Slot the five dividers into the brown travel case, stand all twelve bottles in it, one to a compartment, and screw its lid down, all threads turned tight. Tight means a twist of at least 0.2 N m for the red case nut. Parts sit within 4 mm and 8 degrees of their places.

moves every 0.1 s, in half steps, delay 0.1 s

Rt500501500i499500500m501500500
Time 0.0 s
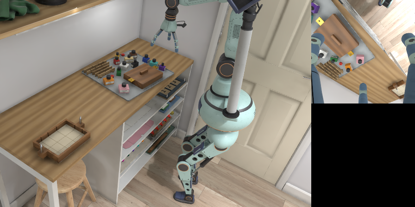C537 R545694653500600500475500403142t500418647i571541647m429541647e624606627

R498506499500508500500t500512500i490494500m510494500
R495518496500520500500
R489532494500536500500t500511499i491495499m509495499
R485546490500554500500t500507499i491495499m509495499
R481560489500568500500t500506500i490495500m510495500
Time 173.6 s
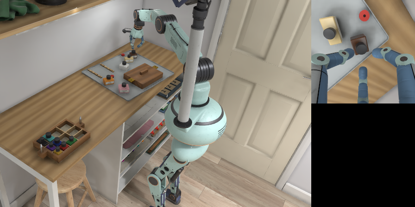C537 R499755752492598517535487593039t500473646i524514646m476514646e542670666

hold
hold
R499512502
R499524504
R497530503
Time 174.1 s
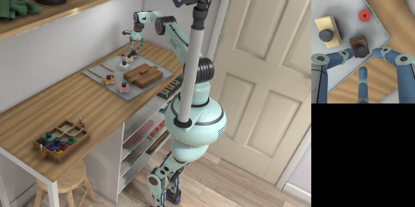C537 R499758752492598518534486593039t500473646i524514646m476514646e541672666

R497528501t500505500i496497500m505497500
R500526500t500503500i498499500m502499500
R500522500t500507497i491495496m510494496
R499512502t500504500i496498500m504498500
R500504500
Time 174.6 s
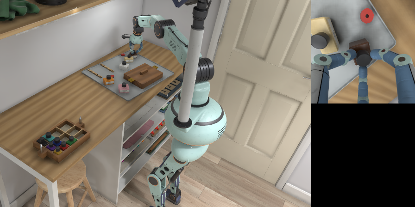C537 R499764752492598518534486593026t500479645i518511645m482510645e541677667

Rt500500501i499500500m501500500
Rt500507496i490494494m511493494
Rt500514492i481489488m519488487
Rt500516492i480488488m520488487
R500496500t500515493i482489490
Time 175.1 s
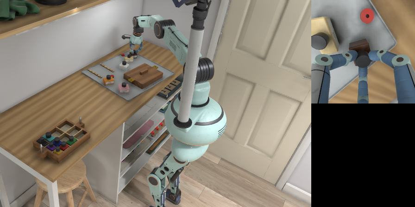C537 R499764752492598518534486593022t500480645i517509644m484509644e541676667

R500478500i482490490m519489489
R501454498
R498426493
R496410482
R488410459500496500500
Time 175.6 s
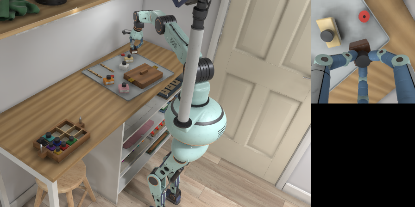C537 R498750750492598518534486593022t500480645i516509644m484509644e541665664

R480424435498494499500
R473448413498494499500
R467468394498492499500
R463486382498490499500
R461496375498490499500
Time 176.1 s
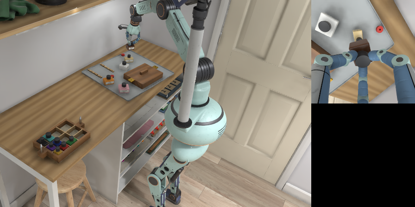C537 R491737725491598517528486595022t500480645i516509644m484509644e539638649

R460500372498490499500
R461500375496492499500
R461500375496492499500
R461500375498490499500
R460500372498490499500
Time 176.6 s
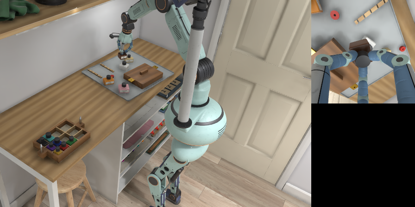C537 R480737690490598516519486597022t500480645i516509644m484509644e536623630

R460500372498490499500
R461500375498490499500
R461500375498490499500
R462500373498490499500t500515492i483490490m518489489
R460498372498490499500
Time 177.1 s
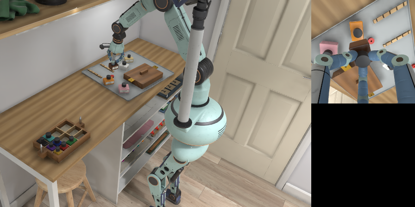C537 R470737655489598515510486599022t500480645i516509644m484509644e533616614

R460500372496490499500
R461500375498492499500
R461500375497492501500
R461500375497490501500
R462500373498490499500
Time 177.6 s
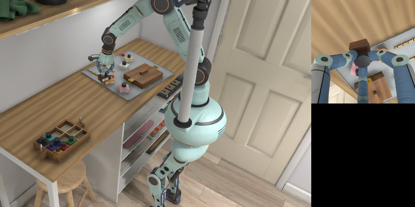C537 R459737620488598513501487599022t500480645i516509644m484509644e528615599

R462500373498490499500
R460500372497490501500
R461500375497490501500
R460500372498490499500
R461500375498490499500
